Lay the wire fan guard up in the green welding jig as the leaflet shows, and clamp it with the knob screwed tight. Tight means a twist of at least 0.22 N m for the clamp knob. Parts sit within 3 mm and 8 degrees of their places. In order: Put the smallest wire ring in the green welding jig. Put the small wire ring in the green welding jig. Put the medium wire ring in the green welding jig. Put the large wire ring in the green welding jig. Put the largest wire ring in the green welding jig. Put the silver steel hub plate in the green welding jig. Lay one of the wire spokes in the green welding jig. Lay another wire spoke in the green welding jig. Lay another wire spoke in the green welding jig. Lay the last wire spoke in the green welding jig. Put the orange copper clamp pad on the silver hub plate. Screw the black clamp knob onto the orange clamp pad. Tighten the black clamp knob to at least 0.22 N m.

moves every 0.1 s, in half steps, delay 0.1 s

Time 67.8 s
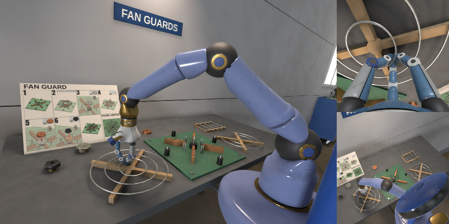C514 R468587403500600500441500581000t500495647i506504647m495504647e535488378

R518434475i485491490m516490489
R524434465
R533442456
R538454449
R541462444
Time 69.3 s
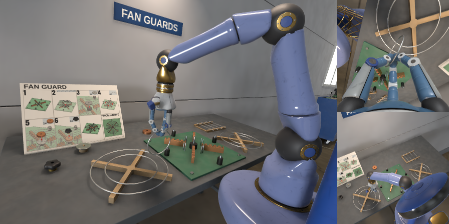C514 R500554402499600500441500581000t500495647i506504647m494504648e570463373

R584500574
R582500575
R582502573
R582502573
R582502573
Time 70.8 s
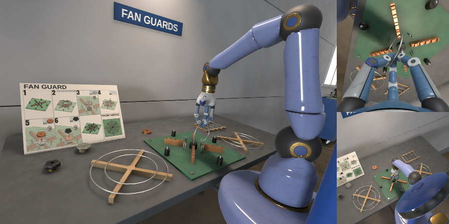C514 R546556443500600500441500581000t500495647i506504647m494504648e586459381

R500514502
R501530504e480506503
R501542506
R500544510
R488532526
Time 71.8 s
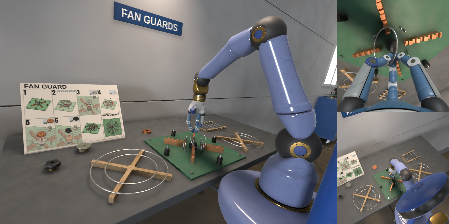C514 R539569455500600500441500581000t500495647i506504647m494504648e571466390

R477542532
R482544524
R489540516
R494532509
R497518505
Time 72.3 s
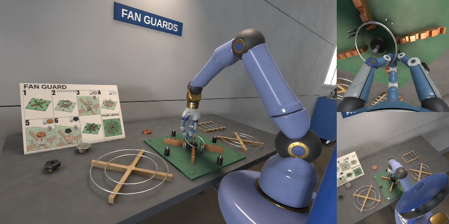C514 R534580462500600500441500581000t500494647i506504647m494504648e562473399

hold
hold
hold
Rt500510494i487492491m514491490
Rt500500497i497498496m504498495
R498500502t500489499i507504499m493504498
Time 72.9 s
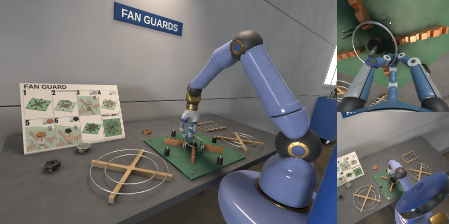C514 R534581462500600500441500581000t500494647i506504647m494504647e561474400

Rt500486500i511507500m489507500
R498500502
Ri508505502m491506502
R500500502i504503501m495504501
Ri501500500m498501500
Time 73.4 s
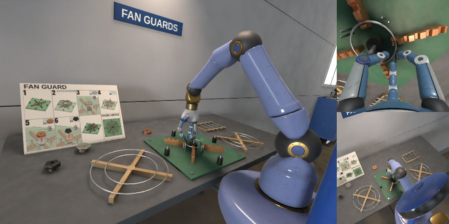C514 R533581463500600500441500581023t500482646i517510647m483510647e560474400

R500500500i499499500m501499500
Rt500499501
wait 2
R500482500
R505464503
R521446513
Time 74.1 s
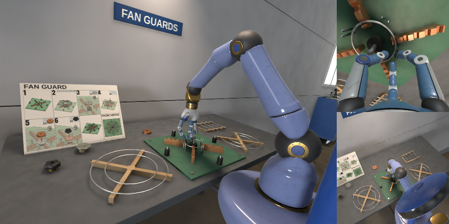C514 R533579463500600500441500581023t500480647i517510647m483510647e561474400

R541442525i501501500m499500500
R566462539
R584486550
R591498555e518504531
R593500555e516508534
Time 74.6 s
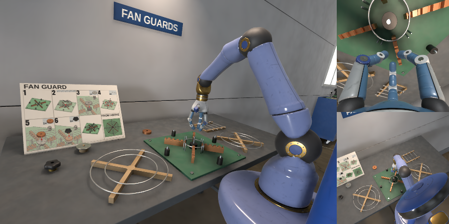C514 R549570472500600500441500581024t500480647i518510647m482510647e568471401

R593502553
R595502556
R593500557
R593500555
R593500555
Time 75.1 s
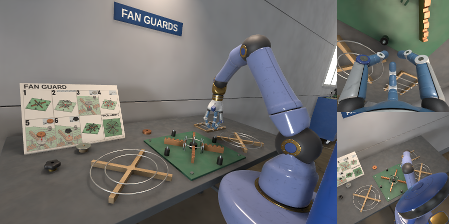C514 R573570487500600500441500581024t500480647i518511647m482510647e574474411

R593500555
R593502555
R591504553
R586518550
R572534542e527542548
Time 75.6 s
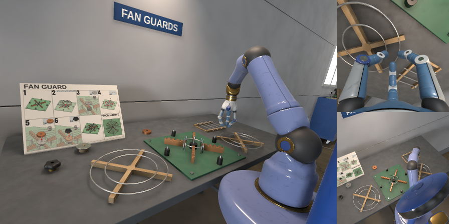C514 R598571501500600500441500581024t500480647i518511647m482510647e583481424

R548542528e517536538
R525538516e508522523
R511522504e504510511
Re500502502
R498500500500500502500
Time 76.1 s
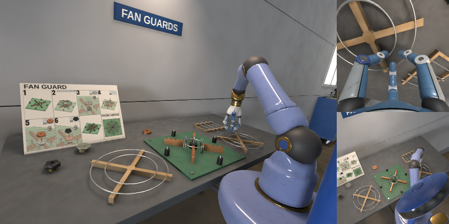C514 R607579506500600500441500581024t500480647i518511647m482510647e587488433

R498498500
R500500500500500500500
hold
hold
R502512500
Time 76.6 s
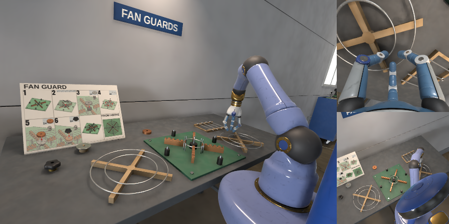C514 R607579506500600500441500581024t500480647i518511647m482510647e587488433

R502526500
R502536500
R500538500
R500536500
R500530500
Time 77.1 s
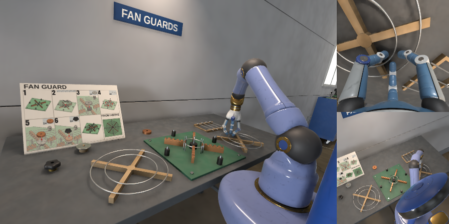C514 R607587507500600500441500581024t500480647i518511647m482510647e587491435

R500518500
hold
hold
Rt500504500i497498500m504498500
Rt500506500i495497500m505497500
Rt500506500m505497500
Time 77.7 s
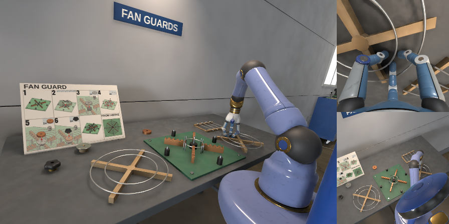C514 R607590507500600500441500581023t500481647i517510647m483510647e587492436

Rt500506499i495497499m506497499
Rt500506499i495497499m506497499
Rt500506500i495497500m505497500
Rt500505500m504498500
Rt500505500i496497500m504498500
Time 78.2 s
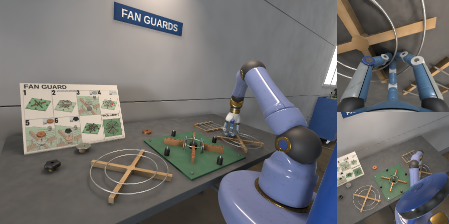C514 R607590507500600500441500581005t500491647i510506647m491505647e587492436

Ri495497500m505497500
Rt500502499i498498499m503498499
Rt500505497i494496496m506496496
Rt500506497i494496496m507496496
Rt500508497i492495496m508495495
R502496500t500511495i487493493m513492492
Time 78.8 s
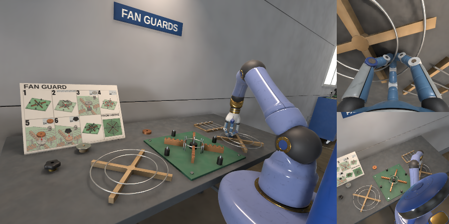C514 R607590507500600500441500581000t500494647i507504647m494504647e587492436

R504480497t500513493i485491490m516491490
R505460493
R509438484m515491490
R515424479
R523420470
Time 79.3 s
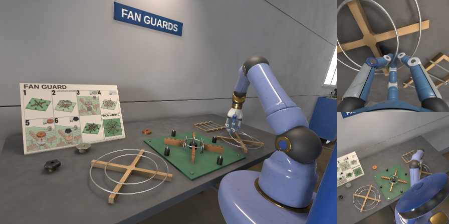C514 R608580504500600500441500581000t500495647i506504647m494504647e588488433

R530426462
R534434453e506456454
R539442444
R544454437
R547462435
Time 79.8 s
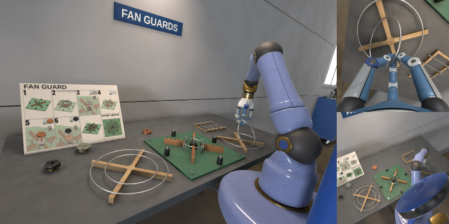C514 R617563493500600501441499581000t500495647i506504647m494504647e591476421

R544466439
R536462449
R521444468
R501426484
R466434480
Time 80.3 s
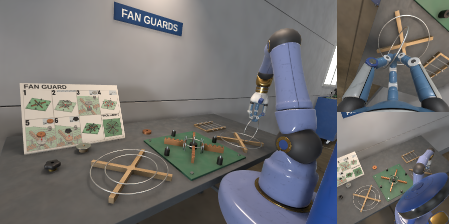C514 R626551480500600501441499581000t500495647i506504647m494504647e595467408

R435456467
R412478453
R403492448
R401500446
R401502446
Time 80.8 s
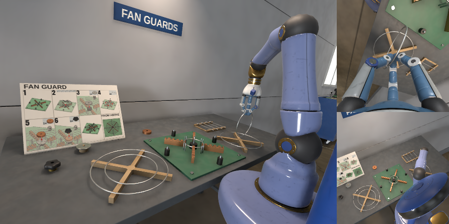C514 R606543469500600501441499581000t500495647i506504647m494504647e594461393

R401504444
R401502444500500500500
R401502444
R401502444498500500500
R401502444
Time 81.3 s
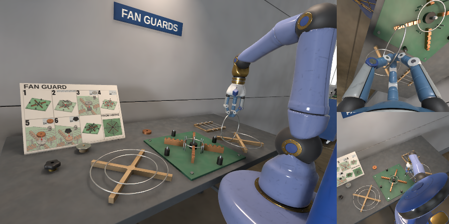C514 R580544455501600501441499581000t500495647i506504647m494504647e597458379

R403502446
R403502448
R410502451
R428502462
R451502474
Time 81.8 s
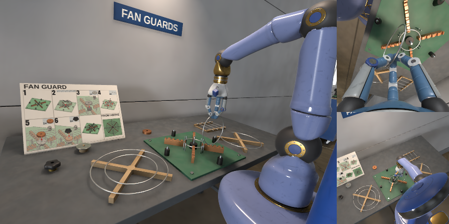C514 R556544441501600500441500581000t500495647i506504647m494504647e597458375

R475500486
hold
hold
hold
hold
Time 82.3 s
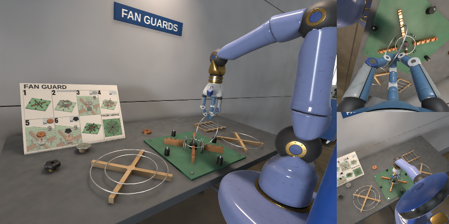C514 R551544438500600500441500581000t500495647i506504647m494504647e596458375

R500516500
R500532502
R497542507
R490542512
R477532529
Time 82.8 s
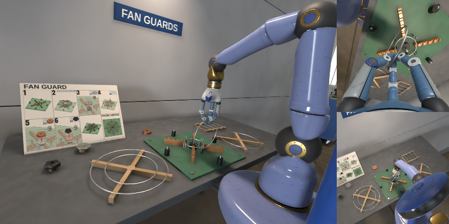C514 R551551439500600500441500581000t500495647i506504647m494504647e594458377

R466522547
R461520558
R461524556
R463530553
R462534551
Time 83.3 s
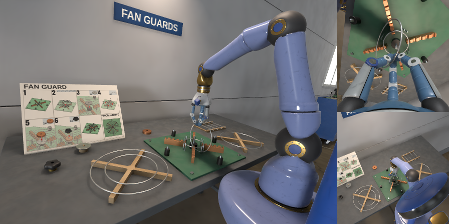C514 R542558452500600499441501581000t500495647i506504647m494504647e582462388

R464538547502498502500e452528539
R467540540502494502500
R470540528502488502500
R473538519502482502500
R473538511500474502500
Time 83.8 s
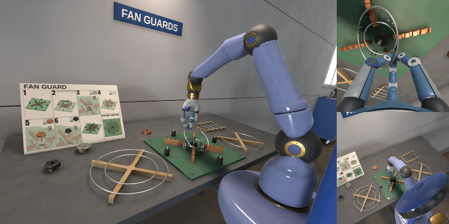C514 R533568462500600500436500577000t500495647i506504647m494504647e570469399

R472540505500470500500
R478540504500472500500
R482538501500478502500
R489534504502486502500
R492530503
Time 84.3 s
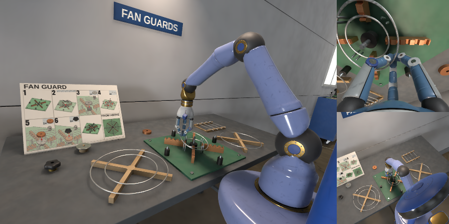C514 R527578463500600500422500562000t500495647i506504647m494504647e565474405

R494518503500500500500
hold
hold
hold
R500500500t500510494i488492492m513492491
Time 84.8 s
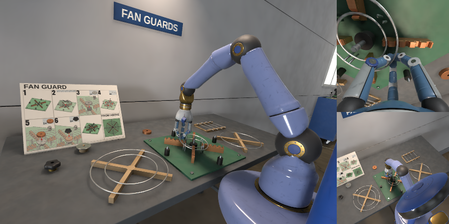C514 R526582464500600500420500560000t500494647i506504647m494504647e563476406

Rt500502497i496497496m505497495
Rt500493499i505503499m495502499
Rt500490500i508505500m492505500
hold
Rm495503501
hold
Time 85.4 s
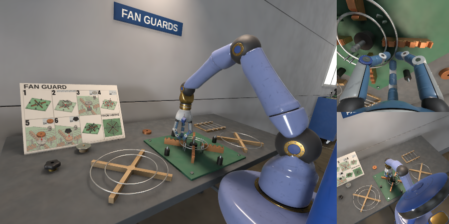C514 R526582464500600500420500560014t500484647i513508646m487508647e563476406

hold
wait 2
R500482500
R497462496
R490442479
R482438458500502500500t500498500i502501500m497501500
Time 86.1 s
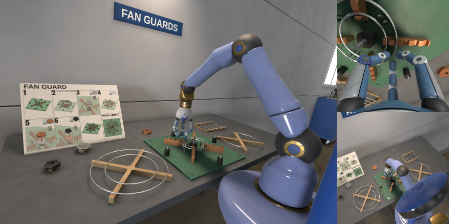C514 R526578464500600500420500560017t500484647i514508647m486508647e564475405

R472458432500506500500t500496500i503502500m496502500
R462484411500510498500
R456496402500512498500i502501500
R458498398500512500500
R458500398500510500500
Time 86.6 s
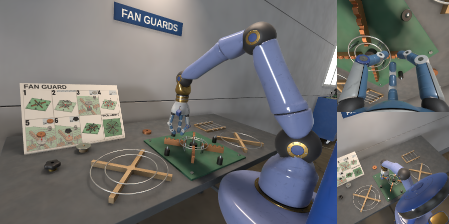C514 R518570446500600501424500565024t500480647i517510647m483510647e567468393

R458500402498510500500
R456500400498510500500
R458500400500510500500
R458500400500508500500
R458500402498508500500
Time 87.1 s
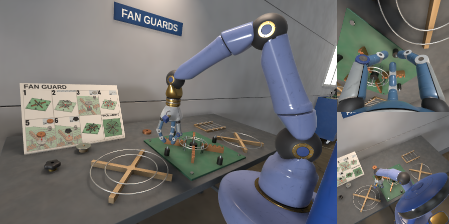C514 R507570419500600501431499572025t500480647i517510647m482510647e567466383

R458500402498510500500
R458500400500510500500
R458500400500510500500
R458504402498510500500
R460518412498508500500
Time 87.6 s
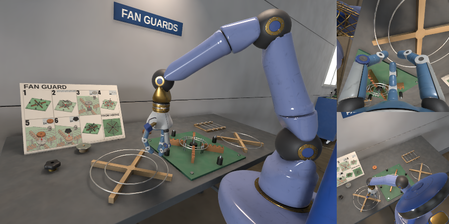C514 R496570392500600501437500578025t500480647i517510647m482510647e563466375

R466534423500506500500
R476540447500504502500
R489538472
R498524490
hold
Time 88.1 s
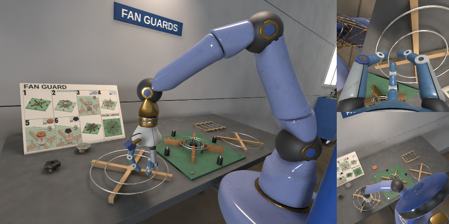C514 R488578376500600501441500581025t500480647i517510647m482510647e556470370

hold
hold
hold
R500512498
R500526498498500500500e484510493
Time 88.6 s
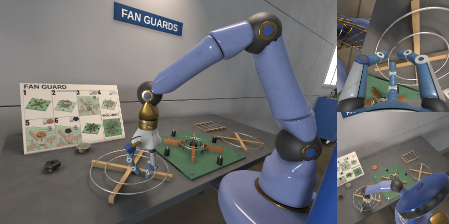C514 R488579375500600500441500581025t500480647i517510647m482510647e555470370

R500536498e479512494
R500538498e480514500
R500536500500500500500
R500528500
R502516500
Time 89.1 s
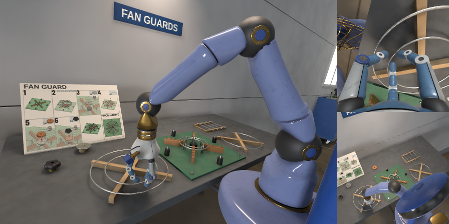C514 R488587375500600500441500581025t500480647i517510647m482510647e551474369

hold
hold
Rt500503500i498498500m503498500
Rt500506500i496497500m505497500
hold
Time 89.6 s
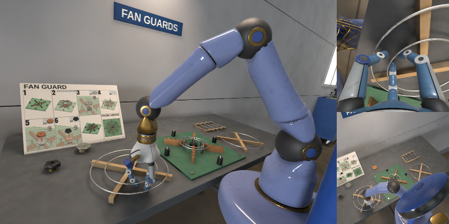C514 R488590375500600500441500581022t500481647i517509647m483509647e550474369

Rt500506500i495498500m505497500
Rt500505500i495498500m505497500
Rt500505500i495498500m505497500
Rt500506500i495497500m505497500
Rt500506500i495497500m506497500
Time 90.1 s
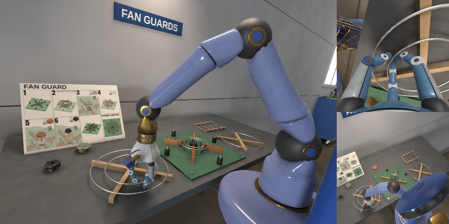C514 R488590375500600500441500581006t500490647i510506647m490505647e550474369

Rt500504500i495497500
Rt500502499i498499499m503498498
Rt500506496i494496495m507495494
Rt500510494i489493492m512492491
Rt500512493i486492491m514491490
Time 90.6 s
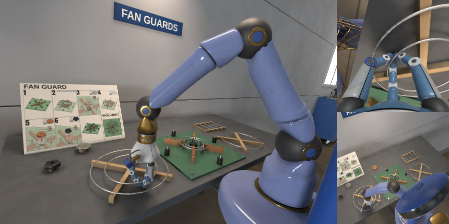C514 R488590375500600500441500581000t500493647i507504646m494504647e550474369

R500496500
R498482502
R497462505
R494438509
R489420516
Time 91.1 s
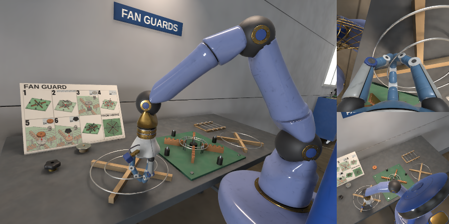C514 R488584375500600500441500581000t500494646i506504646m494504646e551473369

R482414525
R476416535
R467420542
R462428551
R457438556
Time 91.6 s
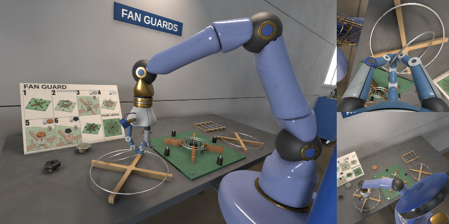C514 R482562383500600500441500581000t500494646i506504646m494504646e556470372

R454446563
R451456570
R448466572
R444474575
R447480570
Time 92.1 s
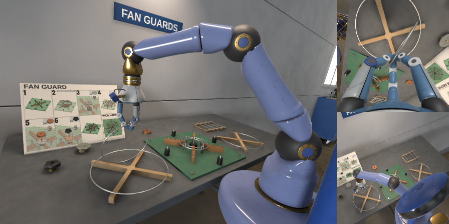C514 R469550401500600500441501581000t500494646i506504646m494504646e548476378

R462464551
R483442529i488493492
R503426520
R523428524
R548450542
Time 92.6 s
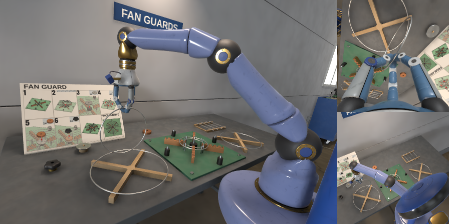C514 R464536411500600500441500581000t500494646i506504646m494503646e540485385

R570476561
R580494573
R582500575
R582502573
R584502574
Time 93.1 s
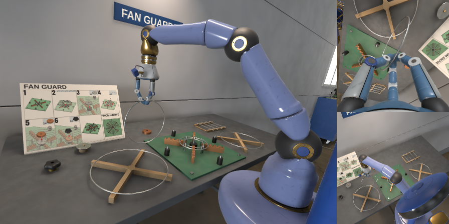C514 R482532428500600500441500581000t500494646i506504646m494503646e552475389

R584500574
R584500574
R584502574
R582502573
R582500573
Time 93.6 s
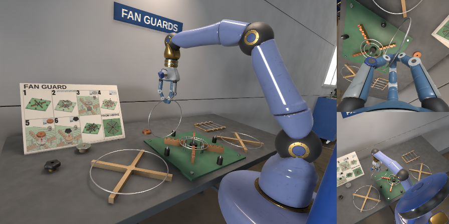C514 R504533448500600500441500581000t500494646i506504646m494503646e564469393

R582502573
R580502571
R575500568498500500500
R560500554
R541500537
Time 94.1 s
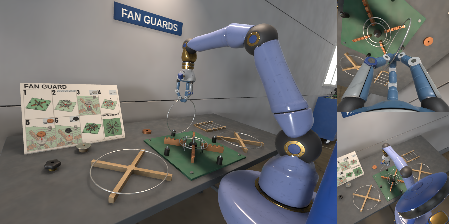C514 R525533466499600499441500581000t500494646i506504646m494503646e571469399

R519500517502500498500
R507500505
hold
hold
hold
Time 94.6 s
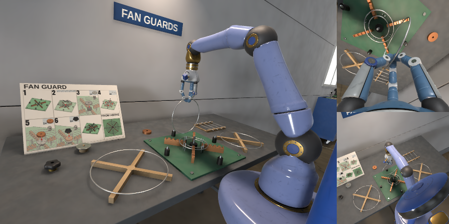C514 R529533470500600500441500581000t500494646i506504646m494503646e572469401

R500516500
R502532500
R502546500e491502497
R504548497
R510544486
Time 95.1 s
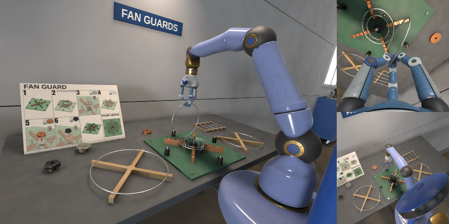C514 R529541470500600499441501581000t500494646i506504646m494503646e571469401

R522536474
R535524455
R543516442
R545516435
R545524435
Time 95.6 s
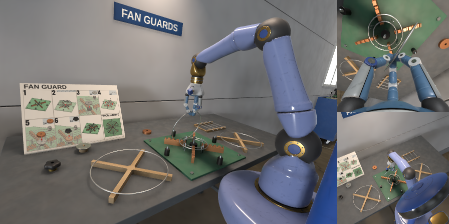C514 R536549459500600500441500581000t500494646i506504646m494504646e576465394

R544532439
R543538442
R539546446
R534554451
R529558458
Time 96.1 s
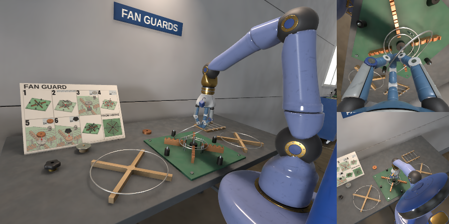C514 R547558446500600500441500581000t500494646i506504646m494504646e586460384

R526560463
R523562470
R518560476
R511552484
R508546488
